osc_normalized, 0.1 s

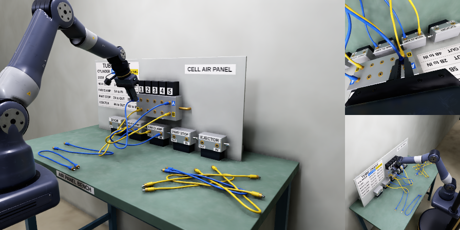R 668 149 231, 44 1 -90, -2 100 0, 11. Base. Camera -146 -756 390, 76 62 -20, 63 -77 -1

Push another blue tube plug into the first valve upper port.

[0.015, 0.003, -0.006, 0.000, 0.000, 0.000, 1.00, 0.000, 0.000, 0.000]
